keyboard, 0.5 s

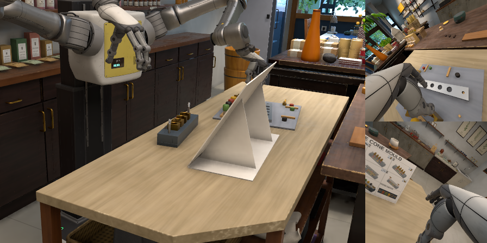R -134 193 1083, 0 100 0, 82 0 -58, 104, tips 9 -10 133, 25 112 135, 6 113 135, -11 113 131. L 309 364 1638, 0 100 -1, -83 -1 -55, 27, tips 14 -21 134, 16 -81 136, 7 -47 80, -11 -43 71. Base. Camera 1337, 1 31 95, 100 -4 0

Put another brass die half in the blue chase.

L> a42 f21 w120 q12
